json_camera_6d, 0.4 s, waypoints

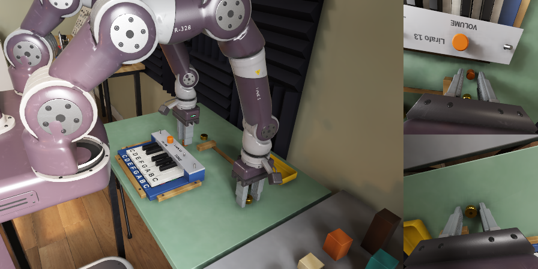R 124 169 771, -4 86 50, -84 24 -48, 40. L -58 12 992, -5 86 51, -53 -45 72, 33. Base. Camera 541, 5 -86 -50
{"right": {"position": [0.124, 0.169, 0.771], "rotation": [0.535, 0.447, -0.717, -0.843, 0.239, -0.481], "gripper": 0.040}, "left": {"position": [-0.058, 0.012, 0.992], "rotation": [-0.846, 0.230, -0.481, -0.531, -0.453, 0.717], "gripper": 0.033}, "base": [0.000, 0.000, 0.000]}

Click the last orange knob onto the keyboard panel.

{"right": {"position": [0.124, 0.169, 0.771], "rotation": [0.535, 0.447, -0.717, -0.844, 0.239, -0.481], "gripper": 0.040}, "left": {"position": [-0.058, 0.019, 0.996], "rotation": [-0.846, 0.233, -0.480, -0.531, -0.452, 0.717], "gripper": 0.033}, "base": [0.000, 0.000, 0.000]}
